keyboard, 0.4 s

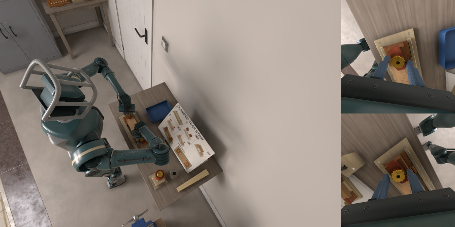R -76 1282 455, -1 100 0, -99 -1 -15, 43. L -186 1281 644, 1 100 1, 100 -1 0, 43. Base. Camera 2189, 9 88 46, 99 -10 0

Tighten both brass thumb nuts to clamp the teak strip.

R> q2 x40 L> q1 x40
